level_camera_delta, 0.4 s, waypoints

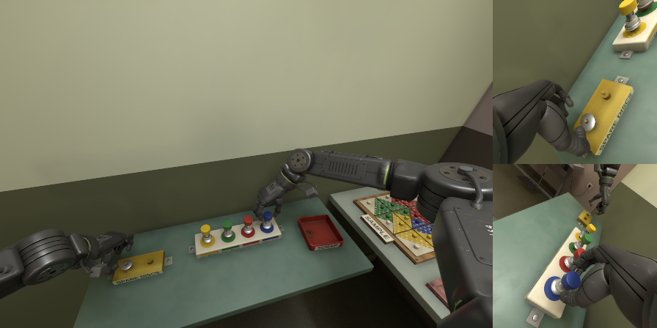R 69 476 412, 2 100 0, -97 2 -22, 33, tips 13 17 105, 20 62 105, 5 62 105, -8 34 55, -18 33 50. L -330 505 287, 0 100 0, -14 0 -99, 23, tips 13 -14 90, 14 -64 92, 5 -37 62, -8 -34 55, -18 -33 50. Base. Camera 1322, 0 56 83, 100 0 0

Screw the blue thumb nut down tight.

R498499498499445503488t500504500i500493500m500491500r500500501l500500501 L500500500500500500501t500501500i500500500m500500499r500500500l500500500 B500500500
